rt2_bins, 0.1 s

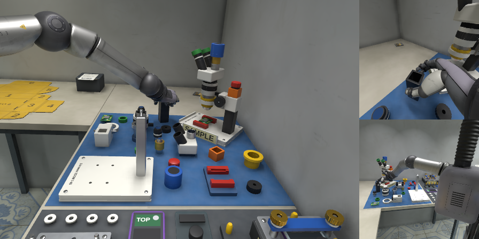R 730 -245 84, 41 57 -71, 81 -58 0, 50, tips 13 8 105, 20 71 105, 5 71 105, -9 34 56. Base. Camera 15 -753 413, 78 47 -42, 54 -84 7

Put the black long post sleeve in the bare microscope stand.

0 128 128 125 128 128 128 150 128 134 128 128 122 128 128 122 128 128 128 128 128 128 128
